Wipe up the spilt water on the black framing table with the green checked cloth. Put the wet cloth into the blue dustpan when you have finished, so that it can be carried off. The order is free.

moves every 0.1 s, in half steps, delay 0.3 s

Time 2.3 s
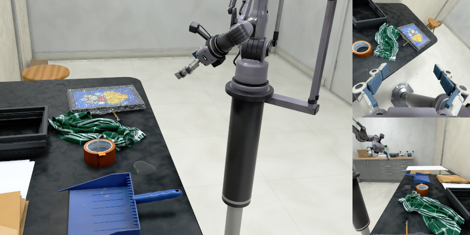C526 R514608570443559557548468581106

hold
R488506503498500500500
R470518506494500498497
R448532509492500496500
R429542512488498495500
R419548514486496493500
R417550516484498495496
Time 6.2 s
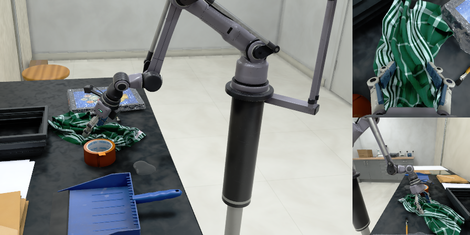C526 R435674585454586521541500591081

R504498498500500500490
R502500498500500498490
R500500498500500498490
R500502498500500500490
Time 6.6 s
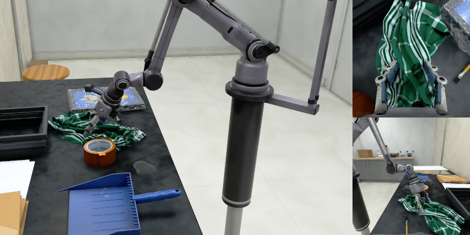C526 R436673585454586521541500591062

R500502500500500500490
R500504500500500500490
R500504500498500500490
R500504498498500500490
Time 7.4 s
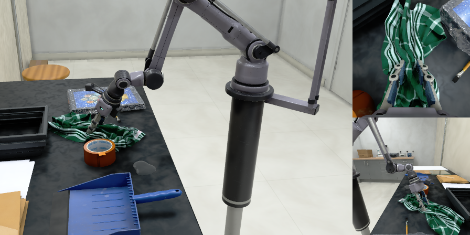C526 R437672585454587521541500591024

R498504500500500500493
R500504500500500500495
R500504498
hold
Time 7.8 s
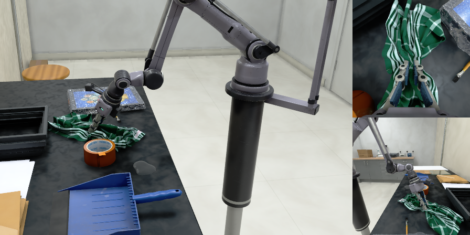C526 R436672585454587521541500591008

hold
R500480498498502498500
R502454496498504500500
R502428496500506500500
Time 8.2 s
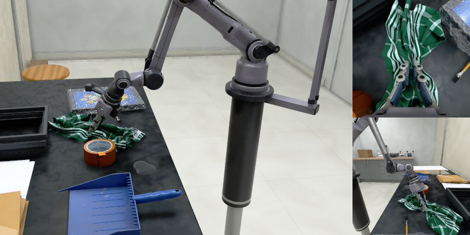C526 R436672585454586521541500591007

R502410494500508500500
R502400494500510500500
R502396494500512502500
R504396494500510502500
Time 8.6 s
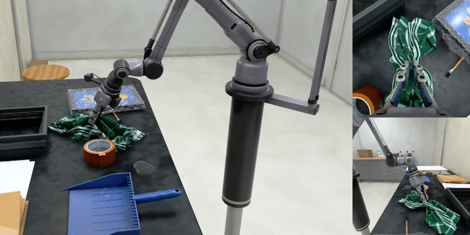C526 R437660584456587522544500590007

R506398492500510502500
R507398486500510500500
R515402477502512500500
R526418459500514502500
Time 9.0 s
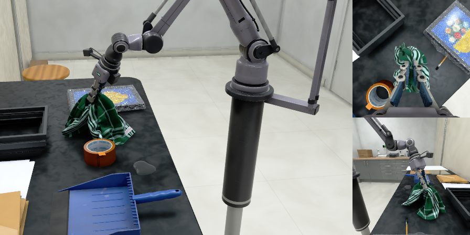C526 R438636582458587526552500585007

R537438442500516500500
R546464427500516500500
R554488417498516500500
R558502415498516498500
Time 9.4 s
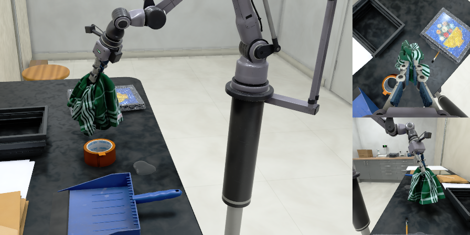C526 R442619576460587529559500581007

R556510415498516498500
R555514413498514498500
R556516415498514498500
R558514415498514498500
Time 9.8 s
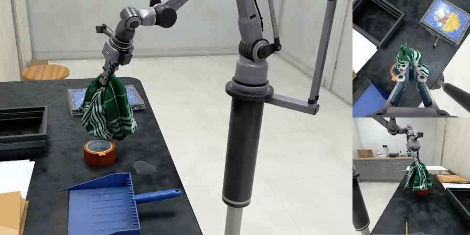C526 R455617556465588533569500572007

R556514415498514498500
R554514419498514498500
R550514423498512496500
R539510440498510498500
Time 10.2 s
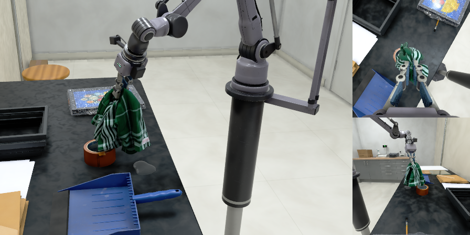C526 R466620539469588535576500565007

R526506461498508498500
R513502481
hold
hold
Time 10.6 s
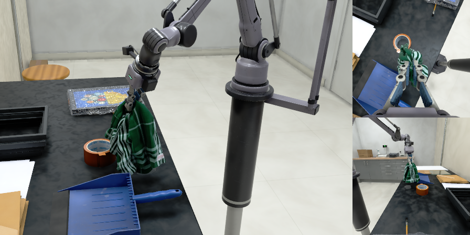C526 R476622525473589537581500559007

hold
hold
hold
hold
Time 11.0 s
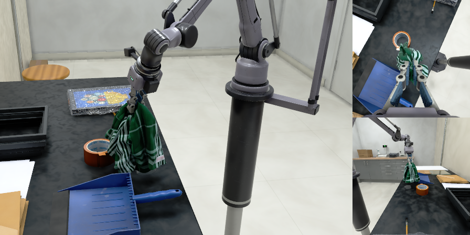C526 R477622523474589537582500558007

hold
hold
hold
hold
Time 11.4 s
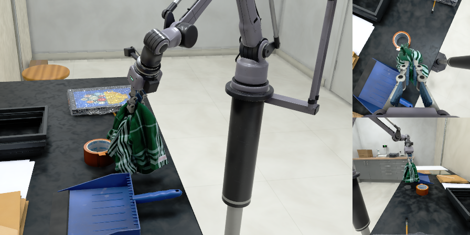C526 R477622523474589537581500558007

hold
hold
hold
hold
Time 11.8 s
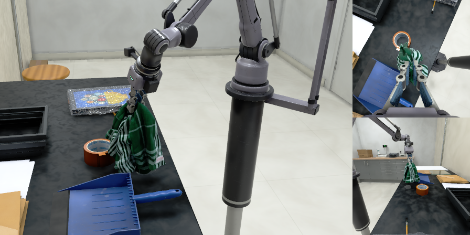C526 R477622523474589537581500558007

hold
hold
hold
hold
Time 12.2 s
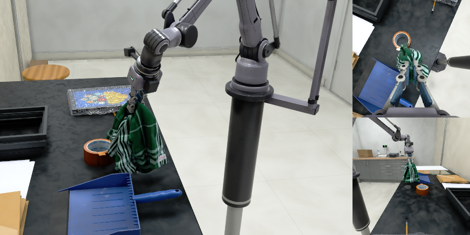C526 R477622523474589537581500558007

hold
hold
hold
hold
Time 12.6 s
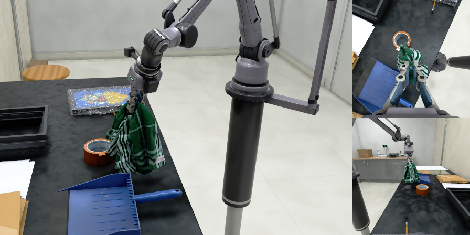C526 R477622523474589537581500558007

hold
hold
hold
hold
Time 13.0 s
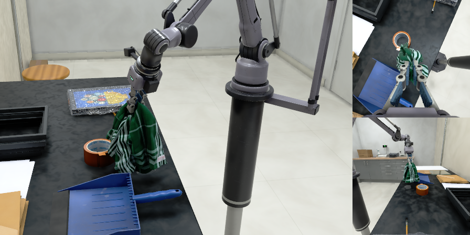C526 R477622523474589537581500558007

hold
hold
hold
hold
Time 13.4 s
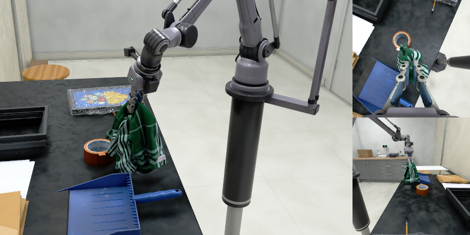C526 R477622523474589537581500558007

hold
hold
hold
hold
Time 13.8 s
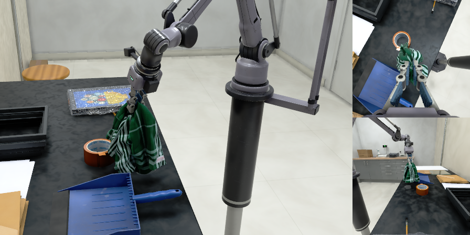C526 R477622523474589537581500558007

hold
hold
hold
hold
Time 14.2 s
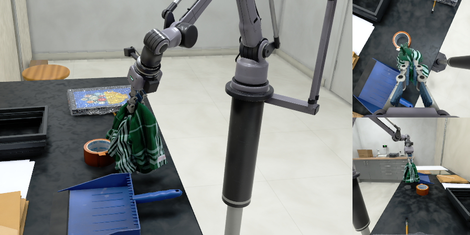C526 R477622523474589537581500558007

hold
hold
hold
hold
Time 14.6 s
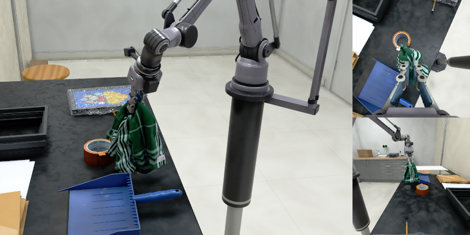C526 R477622523474589537581500558007

R510524491494500496500
R521548485488500493500
R533566484483500489500
R542574490481500487500
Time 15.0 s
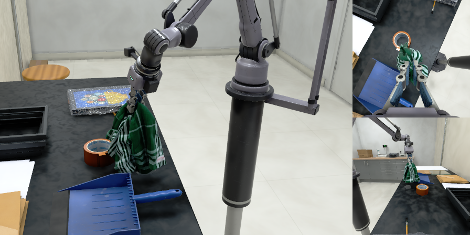C526 R477623523475590536581500558007

R546568506483500487500
R547556520485500489500
R536542536487500491500
R521532549492502492500
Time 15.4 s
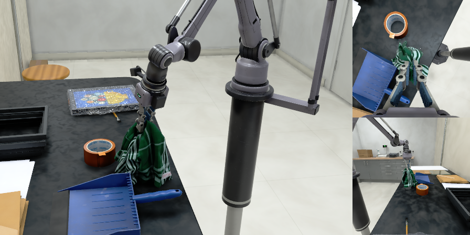C526 R485638521482595525581500558007

R503530554494502494500
R489530553494500494500
R472528548494500494500
R460528538494500494500
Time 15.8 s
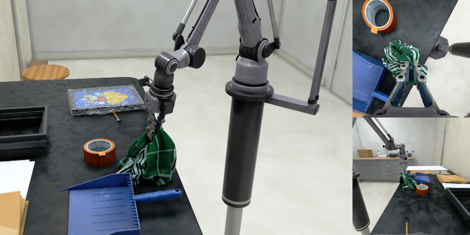C526 R491647529488598517582500558007

R449528521494500494500
R444528505492500494500
R447528487494500496500
R454530472494500496500
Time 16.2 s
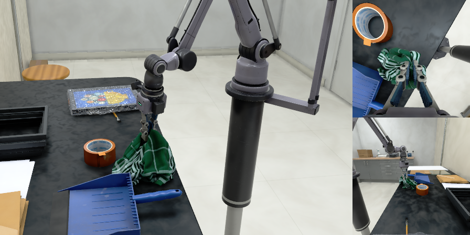C526 R484653538492599512581500558007

R468530460494500494500
R481530449492500494500
R499530446492500496500
R517530449492502496500
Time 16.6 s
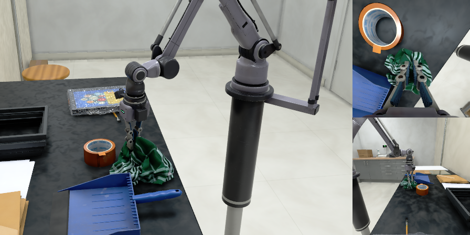C526 R474660535496600506581500558007

R536530456494500496500
R546530469
R553528489
R554526507
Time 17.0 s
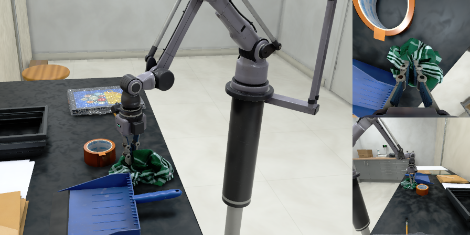C526 R475666523500600501582500558007

R551520525
R544516540
R529514555
R510514566
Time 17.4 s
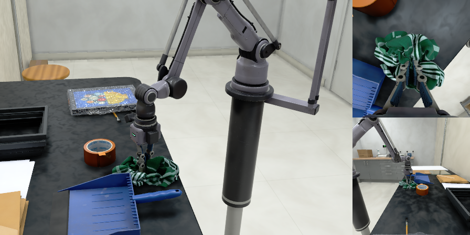C526 R486671522499600500581501558007

R486512567
R467512558502502498500
R448512543
R437512525
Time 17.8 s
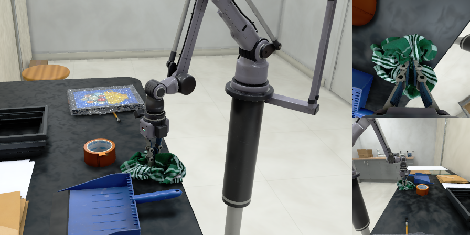C526 R490672533499600499581501559006

R434512502
R435512481
R446512461
R461512446
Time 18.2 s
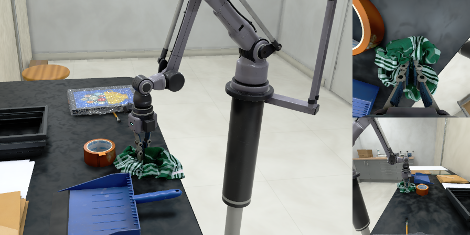C526 R480672540501600499582500558006

R483512437
R502512434
R525512441
R541512450
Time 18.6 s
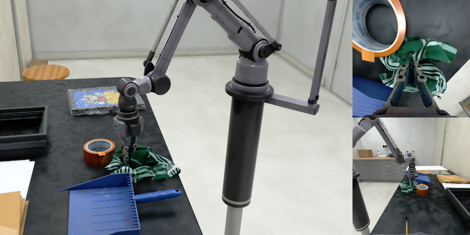C526 R471672531501600500582499558006

R556512467
R563512487
R565512509
R560512527
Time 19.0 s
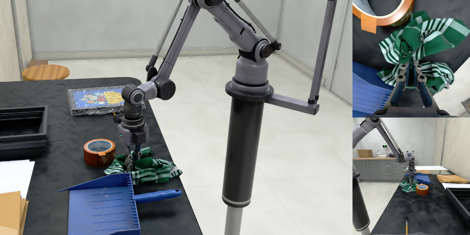C526 R477672520500600500582500558006

R544512546
R529512559
R508512566
R488512567
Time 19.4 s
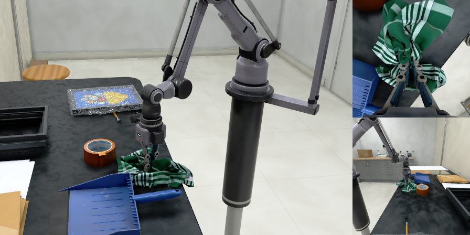C526 R490672525499600499582501558006

R467512560
R450512547
R437512527
R432512508
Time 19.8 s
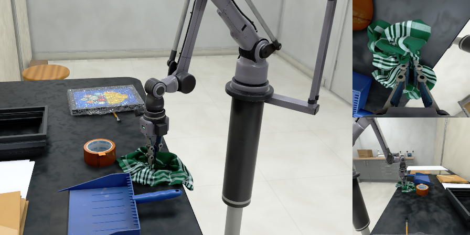C526 R490672536500600498582501558006

R435512485
R444512467
R465512448
R487512439
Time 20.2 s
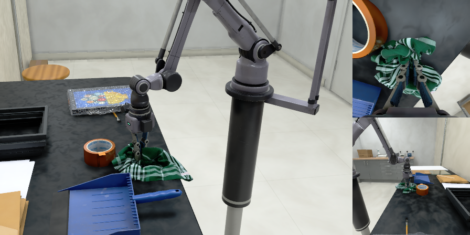C526 R478672540501600499582500558006

R503512440
R511512451
R508512472
R503512488
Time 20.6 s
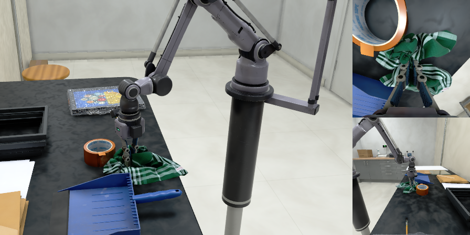C526 R473672528500600500582499558006

hold
hold
R500490494502494502500
R502462492506490506500
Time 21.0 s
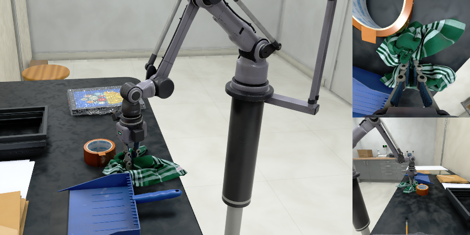C526 R474672525500600500582500558006

R500432492511488511500
R500408492513484515500
R502398494515482515500
R502394492515482515500
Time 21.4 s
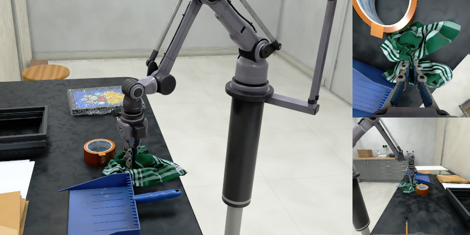C526 R475666524497600504579500562007

R502392492515482517500
R500394492515480517500
R499398488517480517500
R497402482517480519500
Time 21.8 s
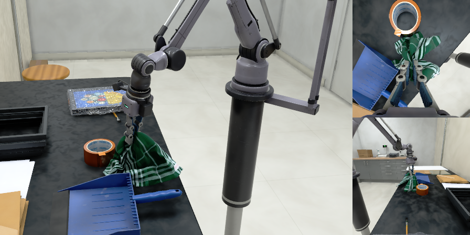C526 R475644522484598513570502572006

R492416470515476519500
R488430459513474515500
R485448447509470512500
R483464437505468510500
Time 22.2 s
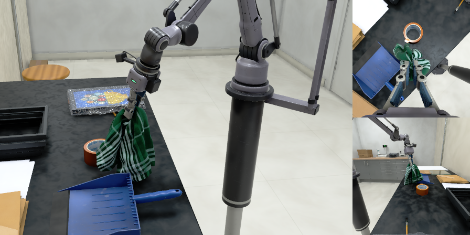C526 R474621517467592521556501583006

R478480423502466508500
R473492415500466506500
R473500411500466508500
R473504413500466508500
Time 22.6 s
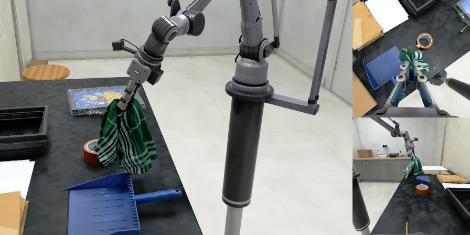C526 R471613506457588518538500592006

R476506421500466506500
R478508429500466506500
R483518439500470506500
R485532449500478506500
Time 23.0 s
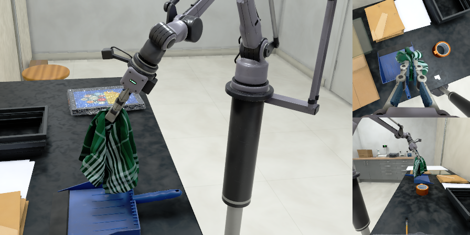C526 R465613485449586505510500599006

R490554462500488504500
R495574474
R499584488
R502588498
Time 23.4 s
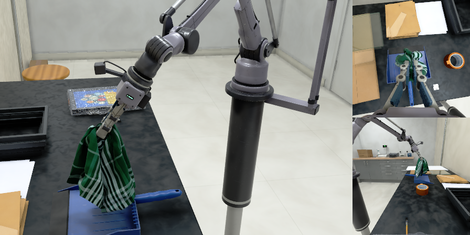C526 R461618474445584497494500600006

R504586502
R506580502
R508578502
R508574502
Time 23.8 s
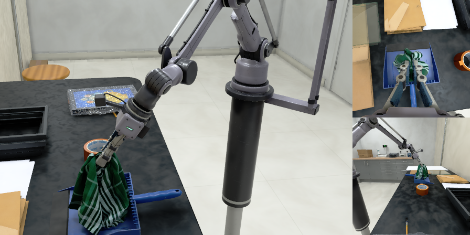C526 R461637472445583496493500600006

R508572502
R510570501
R510560501
R508544502
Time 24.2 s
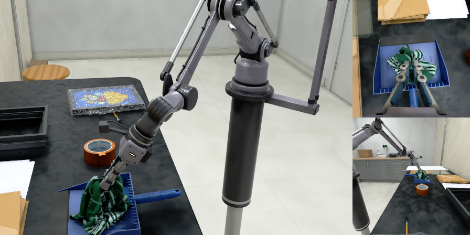C526 R463654472445583496493500600006

R504524502
hold
hold
hold
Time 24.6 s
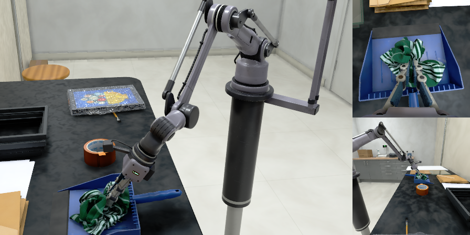C526 R465665473445583496493500600006

hold
R500498500500500500521
R500498500500500500540
R500496498500500500540
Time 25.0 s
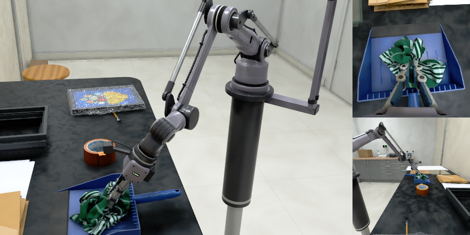C526 R465665473445584496493500600006

R500492500500498500540
R510474501500498500518
R518456501500500500506
R524440501
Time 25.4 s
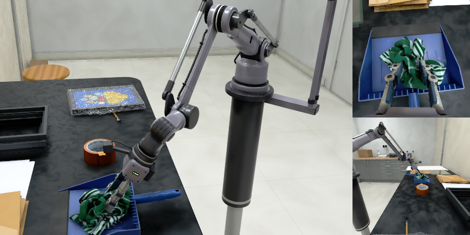C526 R465665472445584496493500600053

R528430503500500500508
R528422501
R528418501500500500509
R528412501
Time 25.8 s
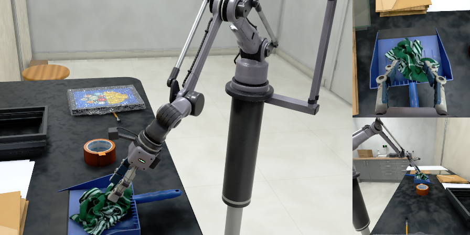C526 R469654473445584496493500600067

R524414503500500500505
R518430503
R512452501
R506476500
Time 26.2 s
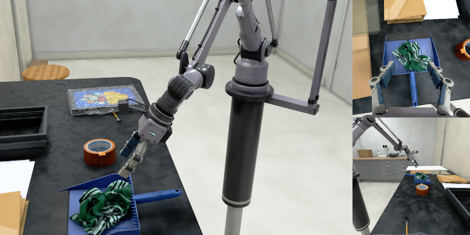C526 R475635473446584496493500600083

R502494500
R500500500
hold
hold
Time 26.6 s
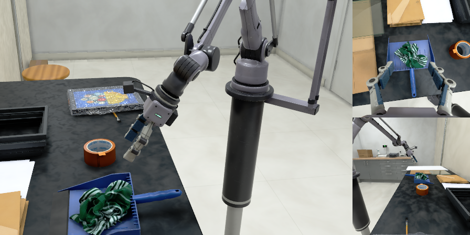C526 R477627473446584496493500600085

hold
hold
hold
hold
